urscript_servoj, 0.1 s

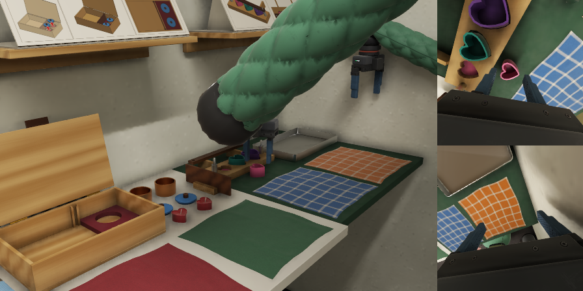R joints 22 33 -10 99 37 -113 14, 750 -438 213, 0 0 -100, 0 -100 0, 110. L joints 47 14 -65 73 47 -88 -9, 819 -26 55, 0 0 -100, -86 -51 0, 57. Torso joints 916. Camera -91 787 475, 77 -56 -30, -60 -80 -2
servoj([0.3915, 0.5703, -0.1742, 1.7221, 0.6522, -1.9793, 0.2476]) # right
rq_move(0) # right
servoj([0.8202, 0.2471, -1.1279, 1.2800, 0.8158, -1.5328, -0.1537]) # left
rq_move(123) # left
set_torso([0.916])

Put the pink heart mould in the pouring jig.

servoj([0.3911, 0.5702, -0.1744, 1.7234, 0.6518, -1.9797, 0.2484]) # right
servoj([0.8192, 0.2466, -1.1286, 1.2773, 0.8153, -1.5316, -0.1548]) # left
rq_move(142) # left
